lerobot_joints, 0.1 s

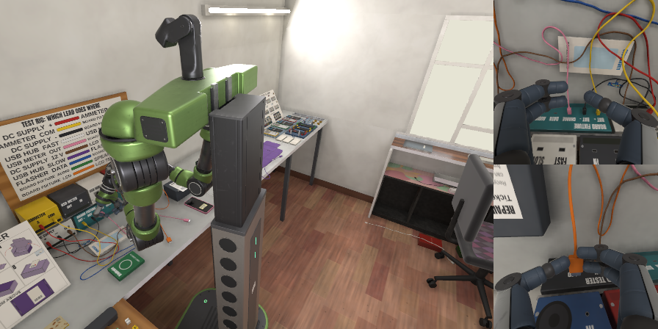R joints 4 8 104 -37 -105 -94, 522 -305 903, 14 7 -99, 16 98 9, 12, tips 0 -16 127, 12 10 129, -12 16 130. L joints -35 15 97 -43 -110 -88, 519 5 926, 13 -7 -99, 35 94 -2, 21, tips 0 20 129, 12 -19 131, -12 -18 131. Torso joints 663. Base. Camera -372 690 1757, 28 -82 -50, -94 -33 2
{"right_j1.pos": 4.1, "right_j2.pos": 8.0, "right_j3.pos": 104.0, "right_j4.pos": -36.6, "right_j5.pos": -105.2, "right_j6.pos": -94.0, "right_grip.pos": 9, "right_thumb_x.pos": 0.0, "right_thumb_y.pos": -16.0, "right_thumb_z.pos": 126.7, "right_index_x.pos": 11.5, "right_index_y.pos": 9.7, "right_index_z.pos": 129.1, "right_middle_x.pos": -11.5, "right_middle_y.pos": 15.8, "right_middle_z.pos": 129.8, "left_j1.pos": -34.8, "left_j2.pos": 15.2, "left_j3.pos": 97.4, "left_j4.pos": -42.7, "left_j5.pos": -109.7, "left_j6.pos": -88.4, "left_grip.pos": 17, "left_thumb_x.pos": 0.0, "left_thumb_y.pos": 19.5, "left_thumb_z.pos": 129.3, "left_index_x.pos": 11.5, "left_index_y.pos": -18.6, "left_index_z.pos": 130.7, "left_middle_x.pos": -11.5, "left_middle_y.pos": -18.5, "left_middle_z.pos": 130.9, "t1.pos": 662.9, "forward.pos": 0.0, "left.pos": 0.0, "turn_left.pos": 0.0}

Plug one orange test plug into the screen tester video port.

{"right_j1.pos": 4.5, "right_j2.pos": 9.4, "right_j3.pos": 101.9, "right_j4.pos": -37.6, "right_j5.pos": -105.4, "right_j6.pos": -97.5, "right_grip.pos": 0, "right_thumb_x.pos": 0.0, "right_thumb_y.pos": -12.3, "right_thumb_z.pos": 125.5, "right_index_x.pos": 11.5, "right_index_y.pos": 5.8, "right_index_z.pos": 127.0, "right_middle_x.pos": -11.5, "right_middle_y.pos": 11.7, "right_middle_z.pos": 128.2, "left_j1.pos": -34.8, "left_j2.pos": 15.2, "left_j3.pos": 97.4, "left_j4.pos": -42.7, "left_j5.pos": -109.8, "left_j6.pos": -88.4, "left_grip.pos": 17, "left_thumb_x.pos": 0.0, "left_thumb_y.pos": 20.2, "left_thumb_z.pos": 130.1, "left_index_x.pos": 11.5, "left_index_y.pos": -19.3, "left_index_z.pos": 130.0, "left_middle_x.pos": -11.5, "left_middle_y.pos": -18.3, "left_middle_z.pos": 131.0, "t1.pos": 662.9, "forward.pos": -0.1, "left.pos": 0.0, "turn_left.pos": 0.0}
